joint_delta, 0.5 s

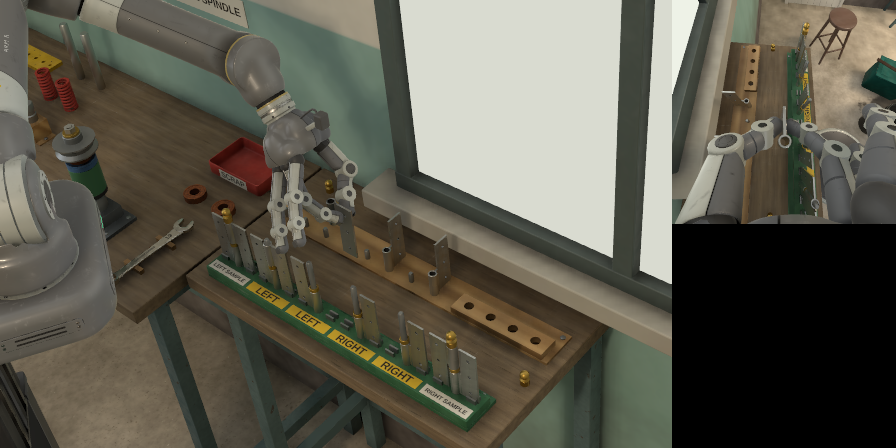R joints -86 65 -66 117 -140 -43 -7, 527 103 220, 27 -58 -77, -88 -48 5, 0, tips 0 -13 176, 30 107 170, 0 10 178, -30 108 169. Torso joints 945. Camera 301 -1243 1365, 12 75 -65, 95 -28 -14

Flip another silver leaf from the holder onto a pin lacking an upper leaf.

R648339572506547485344501t500502499i500499501m500496498r500499500
